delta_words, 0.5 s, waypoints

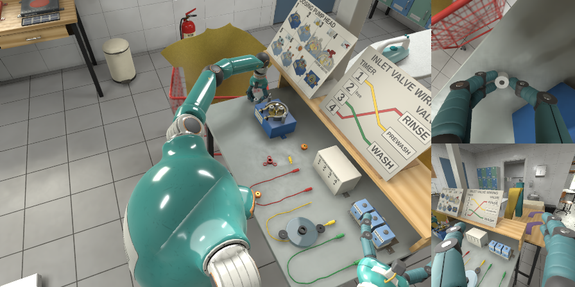R 390 623 258, 66 7 74, 75 -4 -66, 126, tips 0 -75 146, 12 74 147, -12 74 147. L 202 1029 1177, -1 100 0, 90 1 -44, 19, tips 0 18 145, 12 -17 146, -12 -18 146. Base. Camera 1050, -1 76 65, 100 1 0

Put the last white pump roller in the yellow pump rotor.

R right 0 tipaway 0 L up 11 near 1 close 17t500496499i500503499m500502500 B500500500
